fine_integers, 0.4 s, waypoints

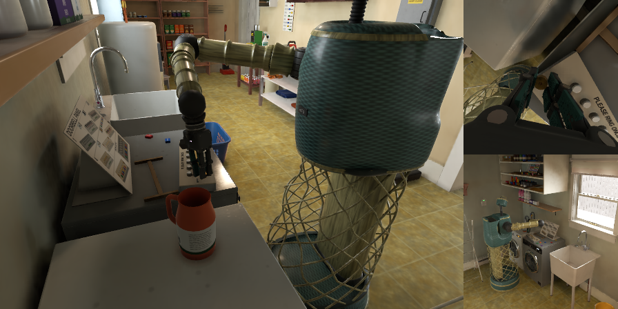R 577 26 82, -7 13 -99, 49 -86 -15, 22. Base. Camera 718 813 573, -26 -84 -47, -96 29 1
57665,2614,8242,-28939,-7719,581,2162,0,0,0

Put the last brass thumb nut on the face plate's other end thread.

59741,2353,9539,-29104,-7012,530,0,0,1,0
